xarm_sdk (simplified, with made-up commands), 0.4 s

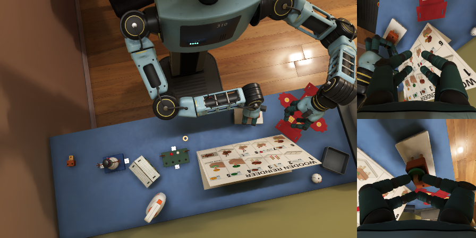R 382 173 818, 17 25 -95, -87 50 -3, 18, tips 19 -17 109, 19 17 110, -19 6 108, -19 -6 108. L 450 267 968, 16 -22 -96, 86 51 3, 17, tips 18 17 131, 19 -16 131, -19 -17 131, -19 16 131. Base. Camera 529 -186 1869, -18 4 -98, 19 98 0
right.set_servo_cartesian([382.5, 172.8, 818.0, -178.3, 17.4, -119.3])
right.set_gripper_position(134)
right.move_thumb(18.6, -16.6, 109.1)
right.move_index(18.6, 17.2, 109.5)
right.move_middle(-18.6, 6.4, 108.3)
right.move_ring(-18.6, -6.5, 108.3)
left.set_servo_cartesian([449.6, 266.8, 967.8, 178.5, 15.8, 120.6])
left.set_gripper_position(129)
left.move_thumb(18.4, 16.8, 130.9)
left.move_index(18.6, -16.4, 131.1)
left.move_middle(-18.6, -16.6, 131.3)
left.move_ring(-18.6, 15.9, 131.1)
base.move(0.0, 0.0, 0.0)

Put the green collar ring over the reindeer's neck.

right.set_servo_cartesian([382.1, 173.0, 811.9, -178.3, 17.5, -119.3])
right.set_gripper_position(22)
right.move_thumb(18.6, -14.5, 108.0)
right.move_index(18.6, 13.2, 107.6)
right.move_middle(-18.6, 4.8, 106.9)
right.move_ring(-18.6, -4.9, 106.9)
left.set_servo_cartesian([449.7, 266.9, 967.8, 178.4, 15.8, 120.6])
left.set_gripper_position(128)
left.move_index(18.6, -16.4, 131.4)
left.move_middle(-18.6, -16.7, 131.3)
left.move_ring(-18.6, 16.9, 131.2)
